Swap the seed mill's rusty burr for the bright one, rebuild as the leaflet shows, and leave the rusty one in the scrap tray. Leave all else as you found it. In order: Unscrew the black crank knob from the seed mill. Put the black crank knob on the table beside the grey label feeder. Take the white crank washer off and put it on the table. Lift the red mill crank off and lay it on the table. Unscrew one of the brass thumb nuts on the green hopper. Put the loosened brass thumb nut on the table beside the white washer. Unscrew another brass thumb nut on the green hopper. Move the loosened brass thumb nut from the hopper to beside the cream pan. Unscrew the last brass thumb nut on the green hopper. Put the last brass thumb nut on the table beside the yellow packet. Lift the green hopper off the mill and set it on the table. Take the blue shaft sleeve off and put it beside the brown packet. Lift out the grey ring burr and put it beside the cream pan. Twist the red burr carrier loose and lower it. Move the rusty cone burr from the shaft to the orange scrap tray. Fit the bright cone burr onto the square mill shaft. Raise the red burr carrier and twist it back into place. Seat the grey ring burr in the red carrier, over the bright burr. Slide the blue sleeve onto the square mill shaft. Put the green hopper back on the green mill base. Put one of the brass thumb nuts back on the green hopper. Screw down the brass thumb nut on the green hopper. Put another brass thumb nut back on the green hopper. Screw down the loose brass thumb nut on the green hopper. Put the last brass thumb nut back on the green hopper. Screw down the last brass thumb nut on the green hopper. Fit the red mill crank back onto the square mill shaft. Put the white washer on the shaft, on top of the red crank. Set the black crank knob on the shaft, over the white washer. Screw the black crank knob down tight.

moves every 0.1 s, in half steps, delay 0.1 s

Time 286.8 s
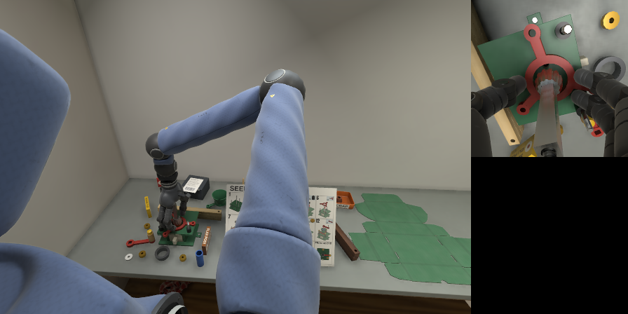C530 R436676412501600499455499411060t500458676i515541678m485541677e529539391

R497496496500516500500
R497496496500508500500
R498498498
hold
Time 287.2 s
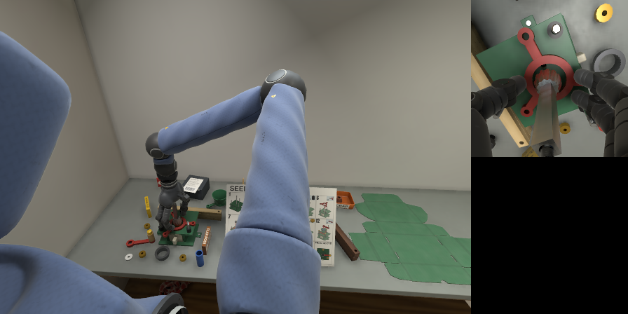C530 R436676412500600499448499414060t500458676i515541678m485541677e529539391

hold
R498502498
R497508496
R497510496
R498508498
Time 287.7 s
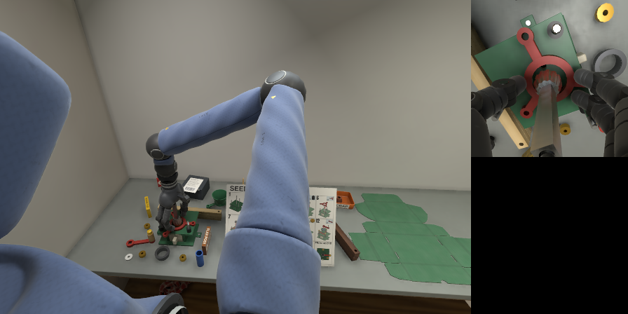C530 R436677411500600499448499414060t500458676i515541678m485541677e529540392

hold
hold
Rt500504500i500496500m500497500
Rt500505500m500496500
Ri500495500
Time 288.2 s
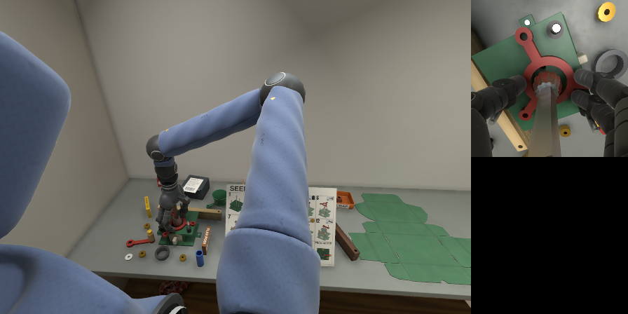C530 R436678411500600499448499414057t500460676i515539678m485540677e529541392

Rt500505500i500495500m500496500
Rt500505500m500496500
Ri500496500
Rt500505500i500496500m500496500
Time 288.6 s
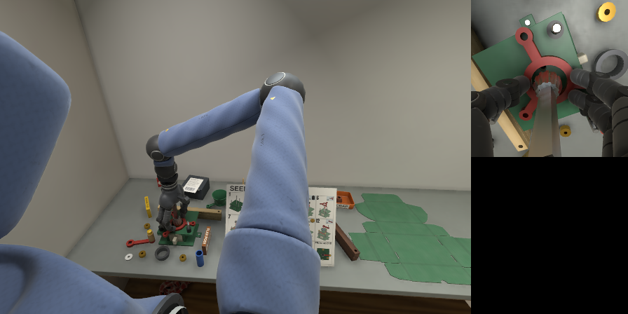C530 R436678411500600499448499414048t500465676i515535678m485536678e529540392

Rt500505500i500495500m500496500
Rt500500501i500500501m500501500
Rt500515496i500489498m500489498
Rt500530489i500477493m500478494
Rt500541480i500467488m500468489
Rt500541481
hold
R500498500
R500494500
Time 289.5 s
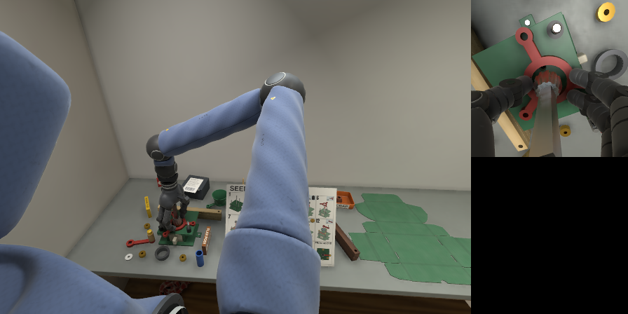C530 R436678411500600499448499414046t500467677i515535678m485535678e529541392

R500486498
R498472498
R498458498
R497446496
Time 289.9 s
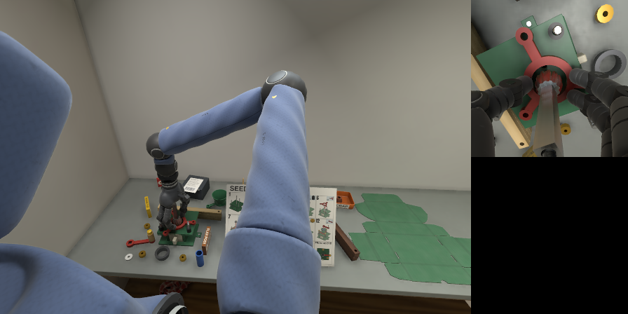C530 R436674412500600499448499414046t500467677i515535678m485535678e530537390

R497440496e503462485
R498450498
R498464498500506500500
R498482500500532500500
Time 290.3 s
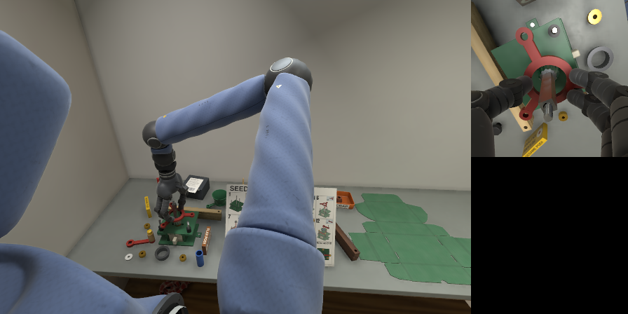C530 R436663411500600499448499415046t500467677i515535678m485535678e531530387

R498494500500560498500
R496498499500572498500e506524509
R496496499500568500500
R498498498500540500500
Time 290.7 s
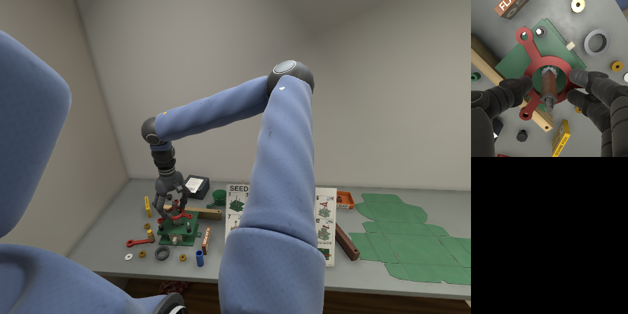C530 R436661412501600499416500446046t500467677i515535678m485535678e533535389

R498498498500512500500
hold
hold
R498502498
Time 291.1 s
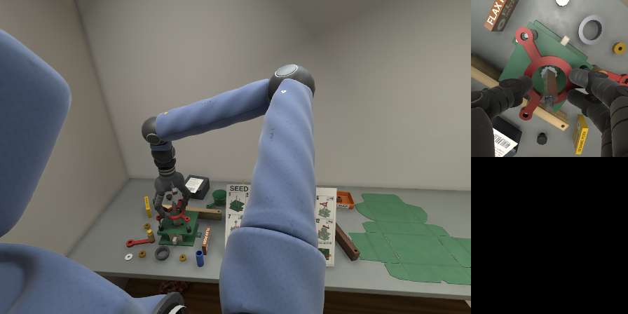C530 R436662412500600499410500456046t500467677i515535678m485535678e533536389

R500506498
R500506498500500502500
R498506498
R498504498
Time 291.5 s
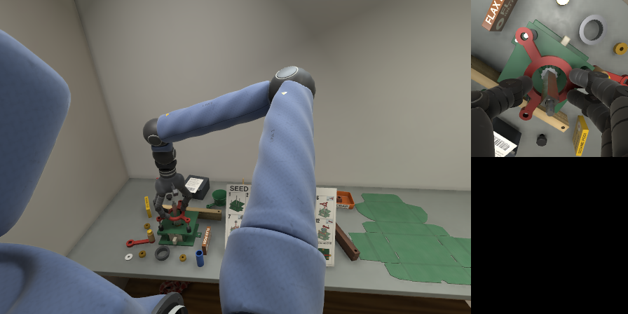C530 R436664412499600499410499456046t500467677i515535678m485535678e534537389

R498502498
R498500498
hold
hold
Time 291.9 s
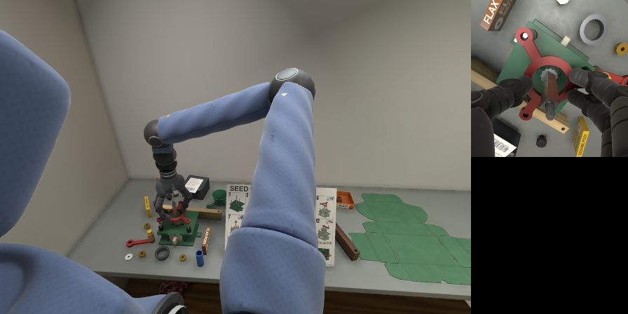C530 R436664412499600499410499456046t500467677i515535678m485535678e534538390

R498508498e498506502
R498520498e495512505
R498524498
R498522498
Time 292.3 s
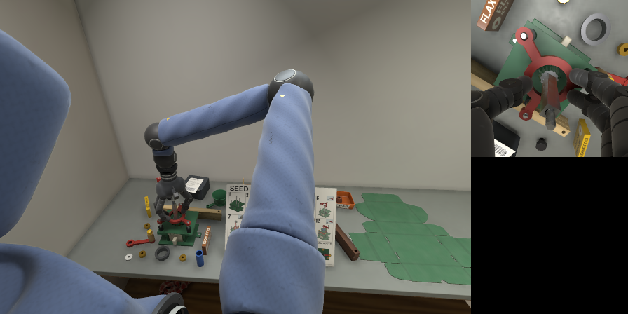C530 R436668412500600499410499456046t500467677i515535678m485535678e533539390

R498526498
R498532498
R498536500
R500538500
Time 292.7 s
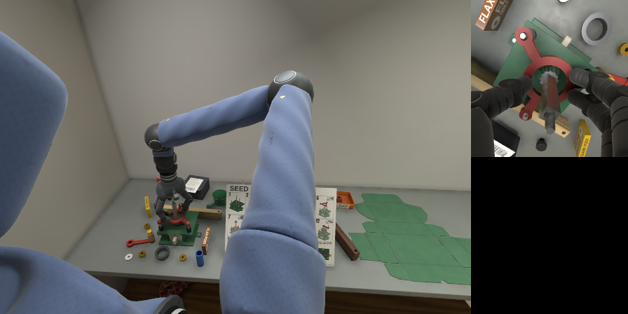C530 R436668412499600499410499456046t500466676i515535678m485535678e533540391

hold
hold
R498524498
R498512498
R498502498
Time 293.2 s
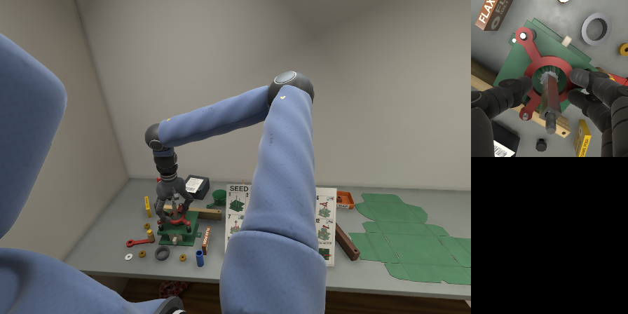C530 R436668412499600499410499456046t500467676i515535678m485535678e533540390

R498496498
hold
hold
R496502499
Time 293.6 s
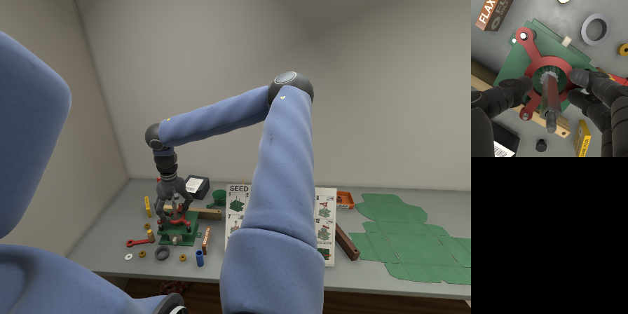C530 R436668412499600498410499456046t500467676i515535678m485535678e534540390

R496508499
hold
hold
R500508498
R504506497
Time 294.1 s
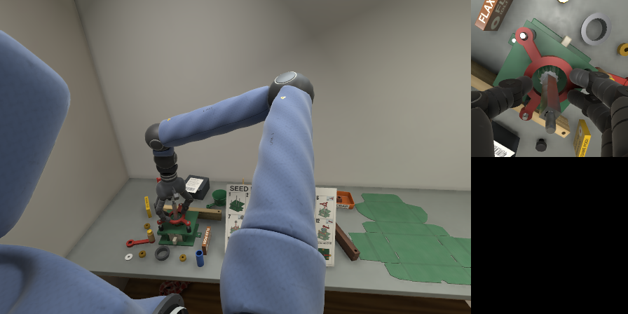C530 R436668412499600499410499456046t500467676i515535678m485535678e534540390

R501506496500498500500e500500500
R499506496500496498500
R496498499500500498500
R496494499500504500500
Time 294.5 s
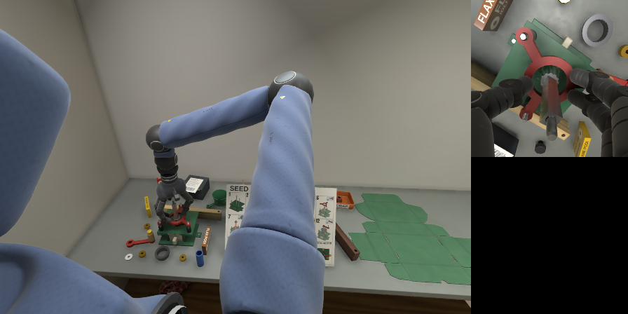C530 R436669412500600498411499455046t500467676i515535678m485536678e533540391

R496496501502500500500
R498498502502496500500
R500496500500500500500
R502496500500504500500
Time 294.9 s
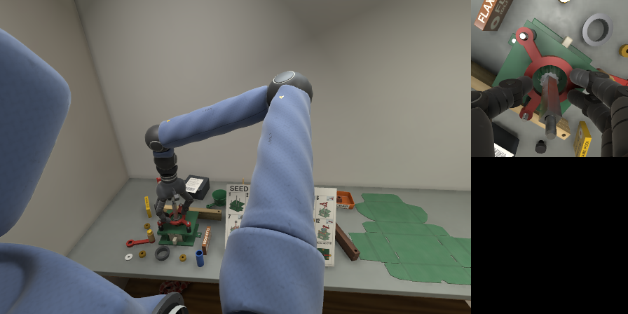C530 R436669412499600498411499455046t500467676i515535678m485536678e533540390

hold
R498498498500498500500
hold
hold
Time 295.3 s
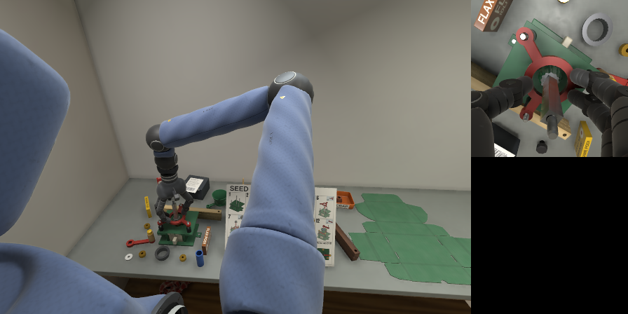C530 R436669412499600498410498455046t500467676i515536678m485536678e534540390

R498504498
R498512498
R498514498
R498510498
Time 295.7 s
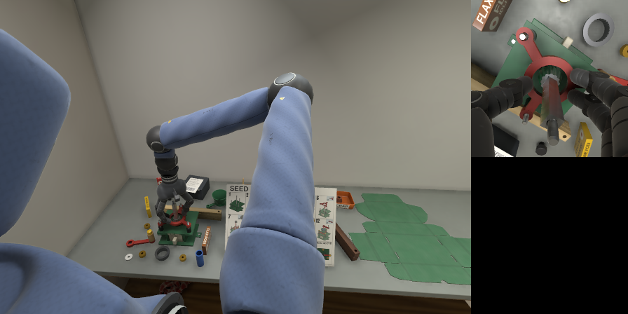C530 R436671412499600498410498456046t500467676i515536678m485536678e533542391

R498508498
R498504498
R498500498
hold
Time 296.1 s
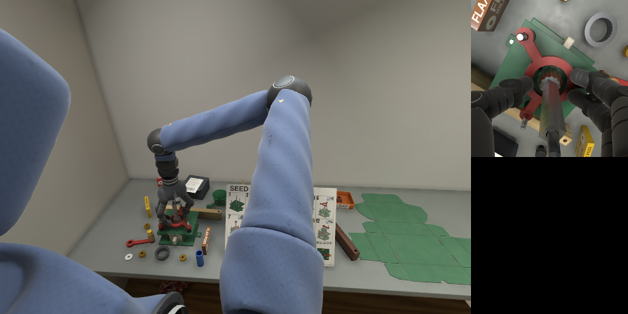C530 R436673412499600498410498456046t500467676i515536678m485536678e534543391

R498500498
hold
Rt500539482i500467488
Rt500529489i500475493m500476493
Rt500508498i500492498m500492498
Rt500493501i500504500m500503500
Rt500490501i500505500m500505500
Rt500488501i500506500m500506500
Rt500489501i500504500m500504500
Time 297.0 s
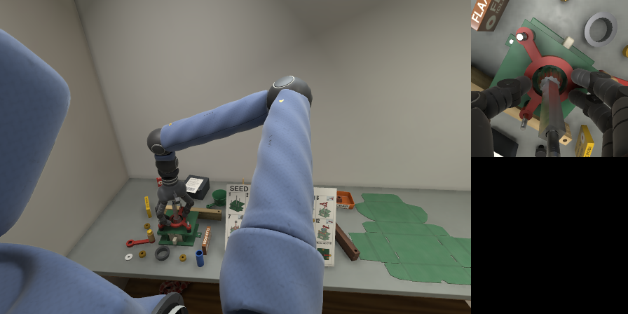C530 R436673412499600498410499456056t500460677i515539678m485539678e533543391

Rt500492500
Rt500498500
R498492498t500502500
R498486498t500504500
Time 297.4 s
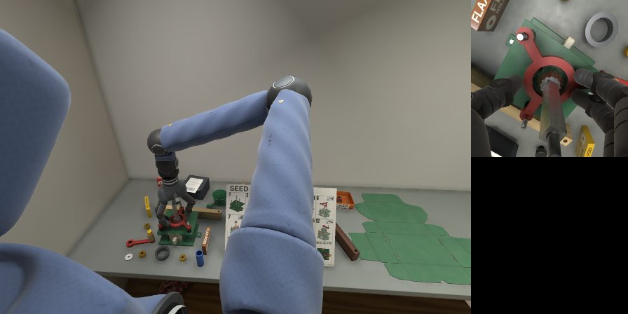C530 R436673412499600498410498456064t500454677i515541678m485541678e533543391

R497472496
R497458496
R497438494500502500500e503462485
R497422493500504498500e500446480
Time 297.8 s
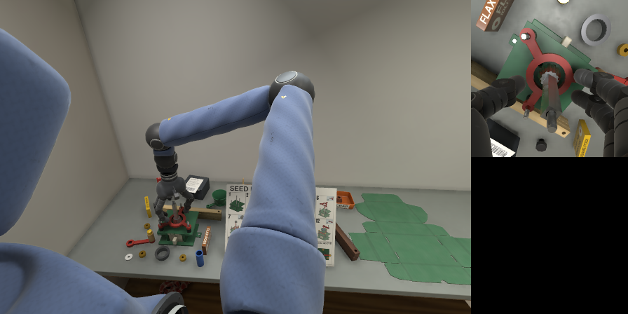C530 R436664412499600498410498456061t500457677i515541678m485541678e534537389

R493410487500506498500
R490412481500508500500
R485432472500508500500
R483464465500506498500
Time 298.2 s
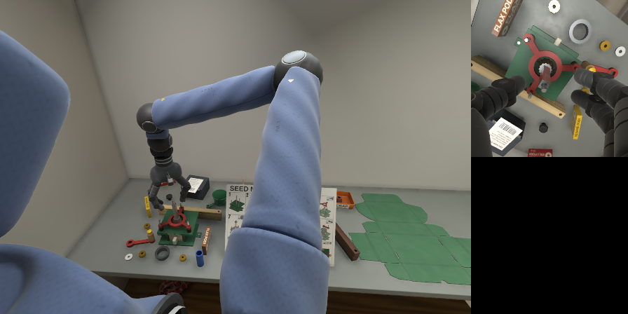C530 R434646408499600499408499461061t500457677i515541678m485541678e535526384

R480504461500506498500
R480538461500506500500e485526515
R480568459500506500500e484544523
R480584459500508500500e477556529
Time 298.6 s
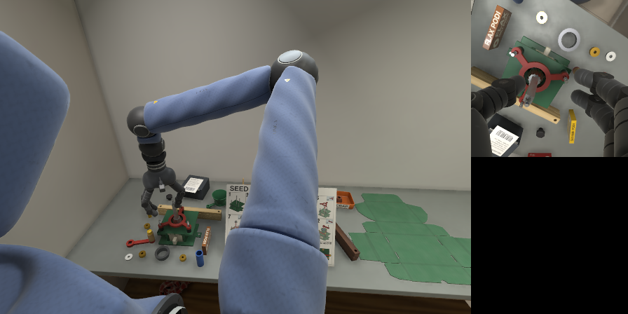C530 R431653399500600499406500465061t500457677i515541678m485541678e532530387

R479594455500508500500e473568531
R480594457500508500500e475570529
R482588461500508500500e474566525
R485576466500508500500e477558521
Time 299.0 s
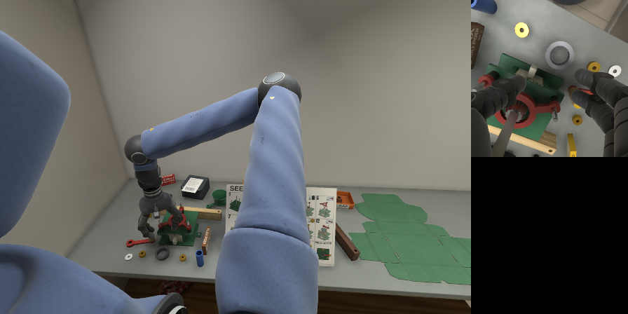C530 R427674390501600499404500472061t500457677i515541678m485541678e525544394

R487558472
R490544481500504500500
R493528487
R494518491
